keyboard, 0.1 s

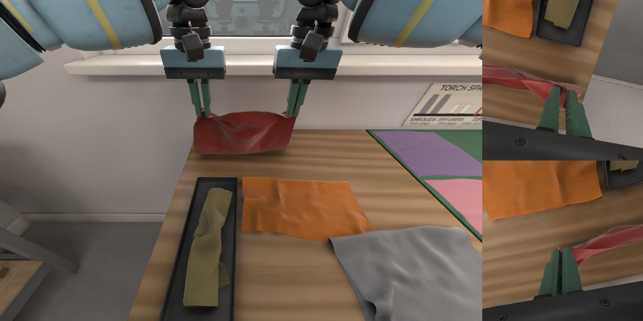R 119 170 360, -1 100 1, -100 -1 4, 2. L -88 171 365, -1 100 0, -100 -1 0, 9. Base. Head 0 42. Camera 1149, 0 67 74, 100 0 0

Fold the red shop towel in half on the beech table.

R> a1 r18 s3 q1 x2 L> a1 r18 s4 x5
